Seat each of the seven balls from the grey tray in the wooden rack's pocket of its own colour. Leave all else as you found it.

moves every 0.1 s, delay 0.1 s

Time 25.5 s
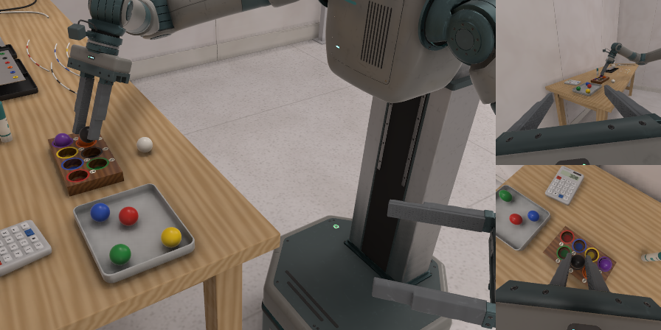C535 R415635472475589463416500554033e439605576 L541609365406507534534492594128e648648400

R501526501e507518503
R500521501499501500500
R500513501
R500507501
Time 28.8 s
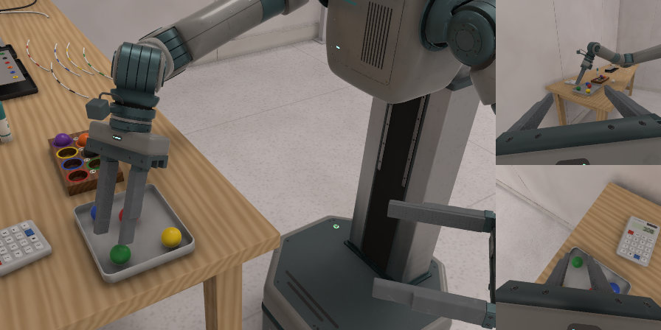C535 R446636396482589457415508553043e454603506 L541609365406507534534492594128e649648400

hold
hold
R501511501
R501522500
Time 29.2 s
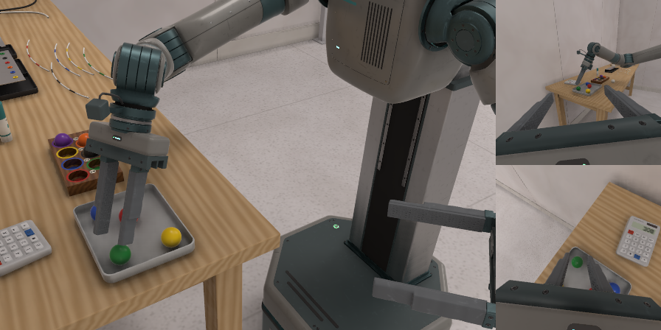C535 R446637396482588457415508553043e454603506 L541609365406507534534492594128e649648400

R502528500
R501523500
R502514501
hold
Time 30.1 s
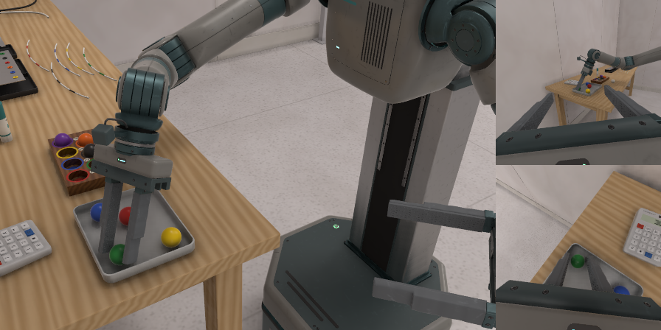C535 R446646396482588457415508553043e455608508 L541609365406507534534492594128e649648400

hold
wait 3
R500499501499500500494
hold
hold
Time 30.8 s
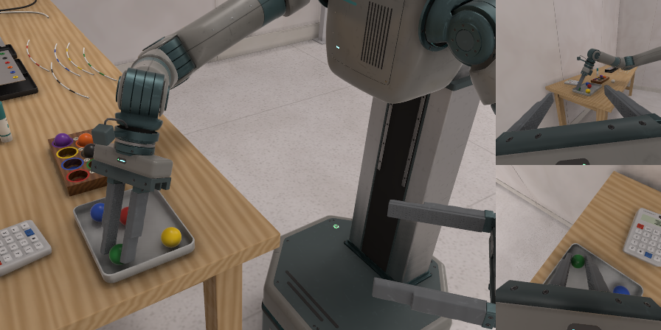C535 R446646396482588457415508553034e455608507 L541609365406507534534492594128e649648400

hold
R501487501500500500490
R500475503
R497462512
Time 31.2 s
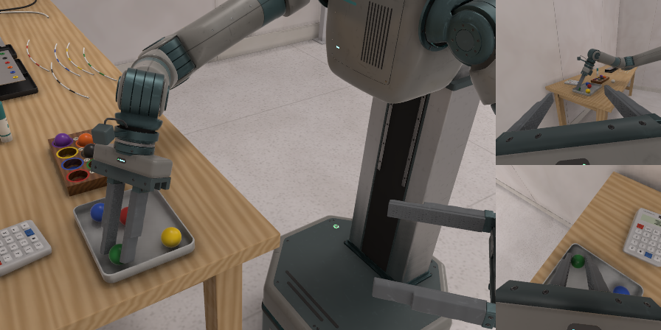C535 R446646396482588457415509553034e455608508 L541609365406507534534492594128e649648400

R492460525501500501500e488485510
R486464541502501501500
R481471553502501501500
R478480561502501501500
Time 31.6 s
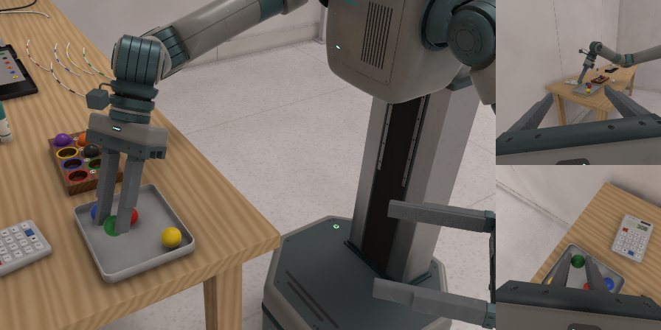C535 R444633403481588457416507553033e451603511 L542609365406507534534492594128e649648400

R476486565502500501500
R476492566502500501500
R476495567502500501500
R476499567502500501500
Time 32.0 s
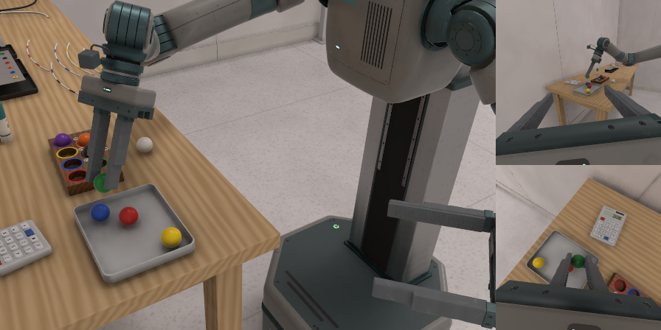C535 R436628423479589459416505554033e443603529 L541609365406507534534492594128e649648400

R476502567502501501500
R476507566502501501500e494507559
R477512564502501501500e498509557
R481517554502500501500
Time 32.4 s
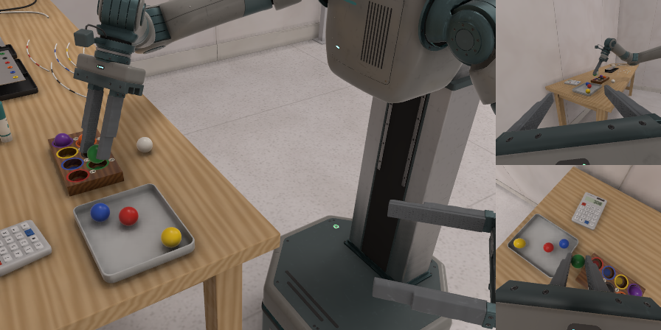C535 R427628445477589460416503554033e439604549 L541609365406507534534492594128e648648400

R486519541502500501500
R492515524
hold
hold
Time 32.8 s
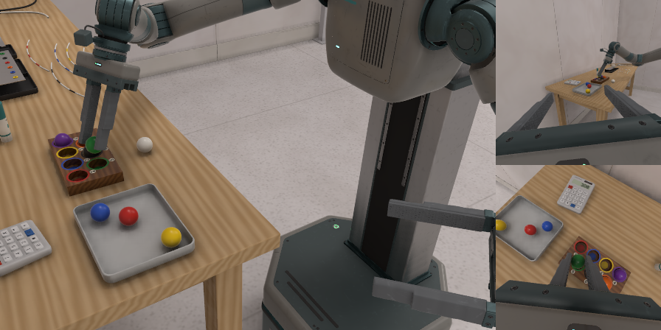C535 R422634461476589462416501554033e439607564 L541609365406507534534492594128e648648400

hold
hold
R500510502
R500521502
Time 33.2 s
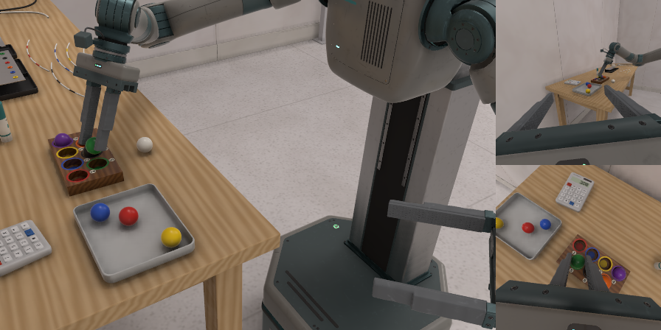C535 R421635461476589462416500554033e439607565 L541609365406507534534492594128e648648400

R500526502
R500522502
R500513501500501501500
R501507501
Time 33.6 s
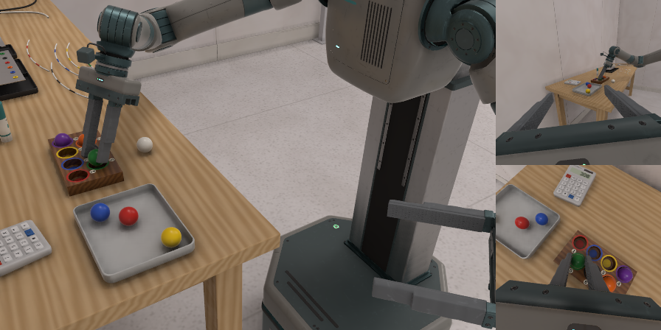C535 R421643462476590462416500554033e441611567 L541609365406507534534492594128e648648400

hold
R500500501500500500510
R500499501500500500506
hold
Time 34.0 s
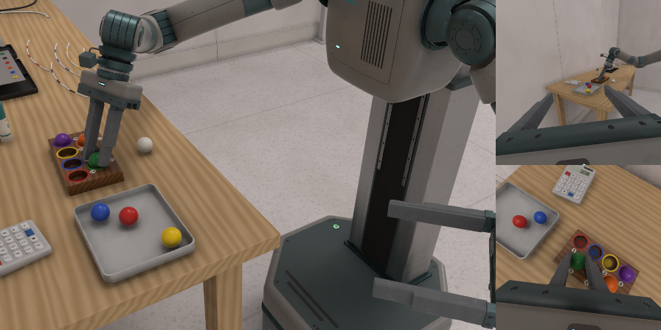C535 R421644461475589463417500555044e441612567 L541609365406507534534492594128e648648400

hold
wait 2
R500487501
R502476500499499500500
R509466490499498499500
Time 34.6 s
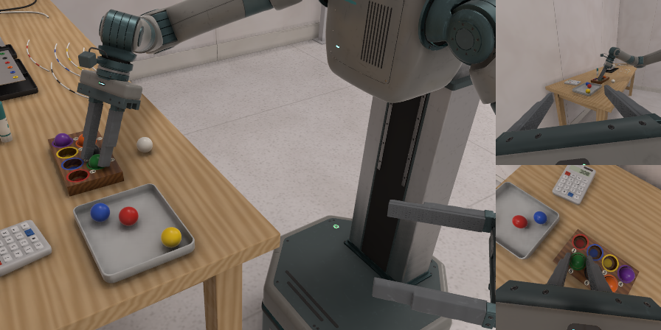C535 R421643461475589463417500555039e441611567 L541609365406507534534492594128e648648400

R518466479499497498500
R528471465499496497500
R536479456498495496504e500495453
R541486451498494496500e504500449
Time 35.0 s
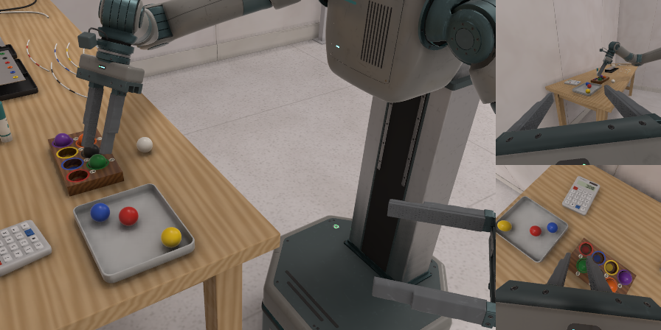C535 R426632455478589461415502553039e439606559 L541609365406507534534492594128e648648400

R542490449498494496500
R542494449498494496500
R542497448498494496500
R543501448497494496500
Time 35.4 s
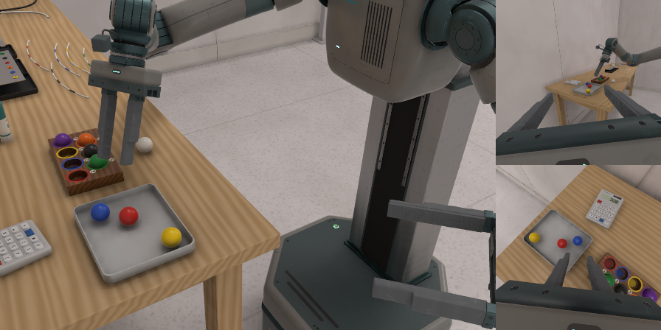C535 R440629438485590458412507547043e441606542 L541609365406507534534492594128e648648400

R543503448497495497500
R542507449497495497500e519507453
R540510451498495497500e521509455
R534516459498495497500
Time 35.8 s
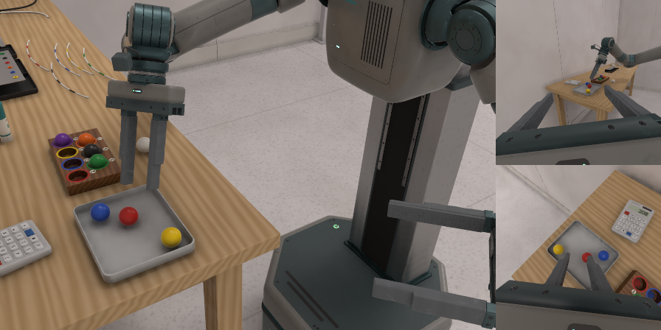C535 R454630420492589455409512541043e446606525 L541609365406507534534492594128e648648400

R525518470498496497500
R515514484
R507507494
hold
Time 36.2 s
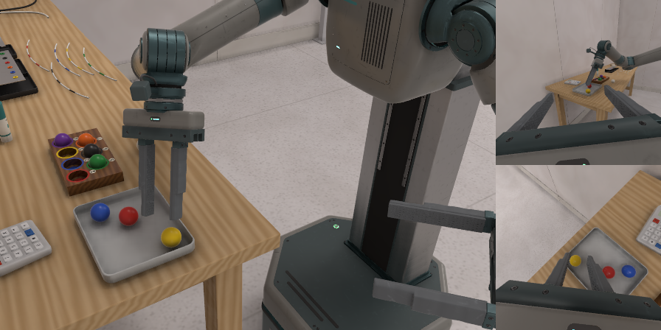C535 R464636408497589454408516536043e451610516 L541609365406507534534492594128e649648400

hold
hold
R502511499
R504522498
R505528499
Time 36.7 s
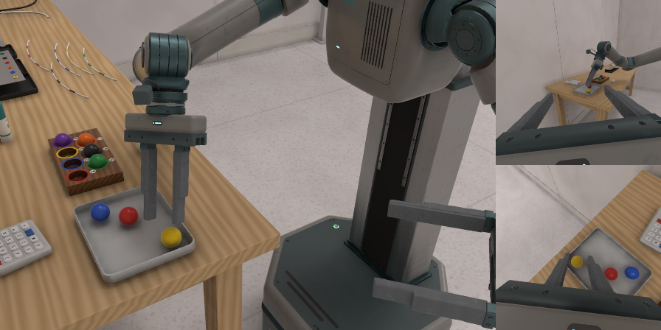C535 R465637407497588453408516536043e452611515 L542609365406507534534492594128e649648400

R504523499
R503515500
hold
hold
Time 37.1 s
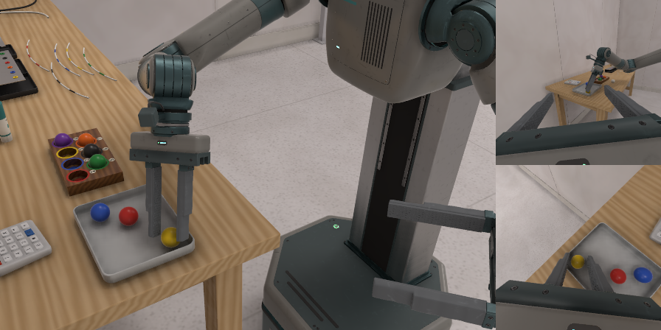C535 R466646406497588453408516536043e454615516 L541609365406507534534492594128e649648400

hold
R501499502499499500486
hold
R500499502
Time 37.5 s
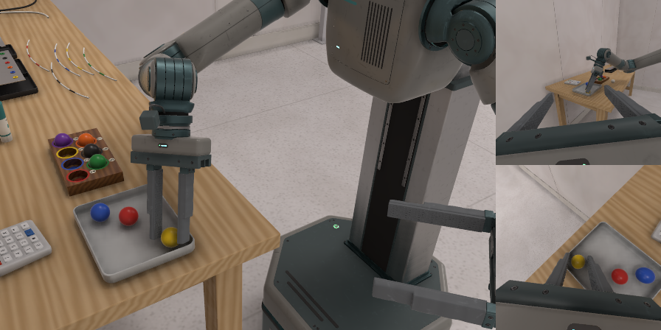C535 R466646406497588453408516535034e454616516 L541609365406507534534492594128e648648400

R500499501500500500500
R500499501500500500494
hold
hold
R500487501500500500490
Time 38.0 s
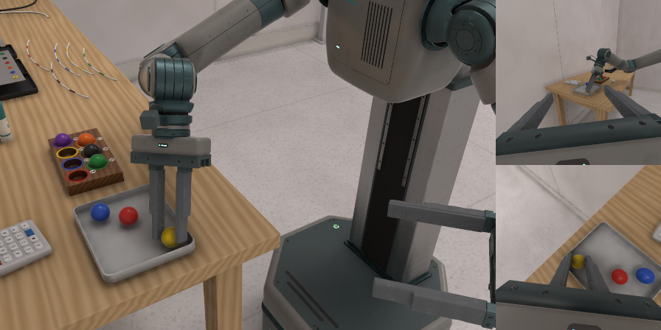C535 R466646406498588453408516535034e454616517 L541609365406507534534492594128e648648400

R499475503
R492464510500502501500
R483462519501503502500
R471467531501504502500
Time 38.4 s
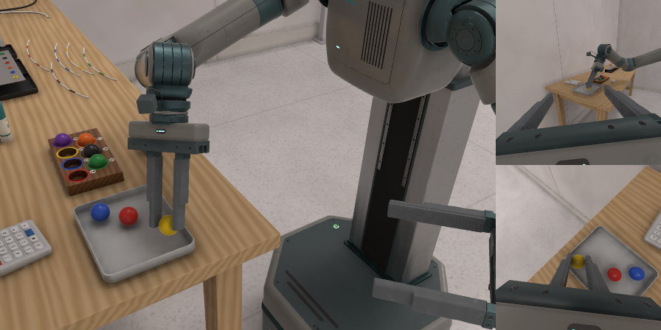C535 R465638408496588453408515536033e452612516 L542609365406507534534492594128e648648400

R462473540502504502500e482487529
R457481546502504502500
R455485549502504503500
R455489549501504503500
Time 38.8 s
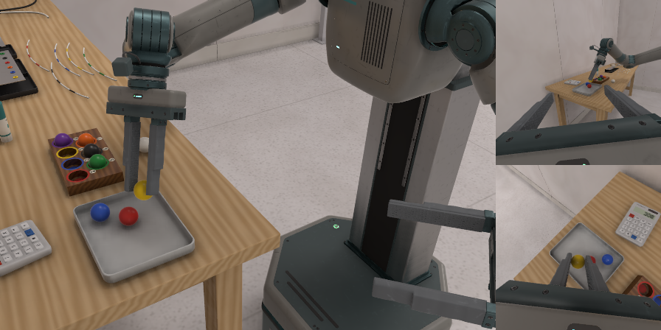C535 R452630421492589455409513540033e446607525 L541609365406507534534492594128e648648400

R454492549501504503500
R454495549501504503500
R453497550502504503500
R454498550502505503500e493498544
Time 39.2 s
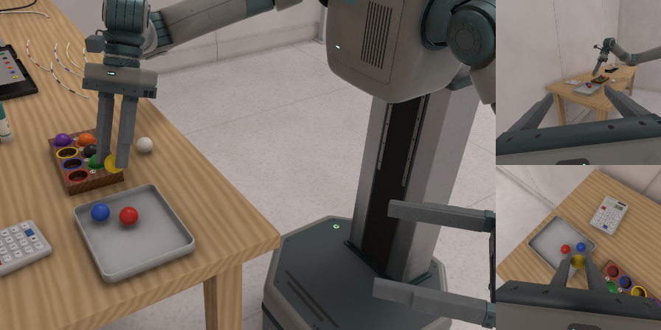C535 R436628437487589456411509545033e440605541 L541609365406507534534492594128e649648400

R454499550502505503500
R454502550501504503500
R454504550501504504500
R454508549501504504500
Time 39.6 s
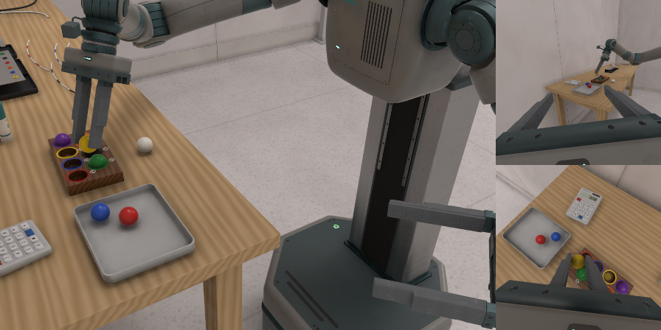C535 R420628454481589458413505549033e438604556 L541609365406507534534492594128e648648400

R456510547501505503500
R462514540501504503500
R471516531501503502500
R484513519501502502500
